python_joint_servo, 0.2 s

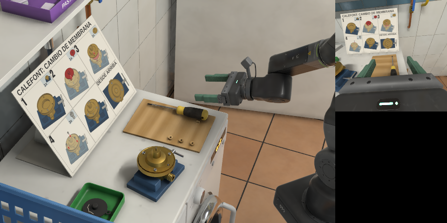R joints 79 13 119 123 40 40, 296 -384 138, 69 -68 -26, -70 -71 0, 90. Torso joints 356. Camera 923 725 1152, -31 -68 -66, -91 40 1
arm.servo_j([1.373, 0.230, 2.084, 2.148, 0.700, 0.690])
arm.gripper.move(0.090)
torso.move(0.356)

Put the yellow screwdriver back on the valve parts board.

finish()
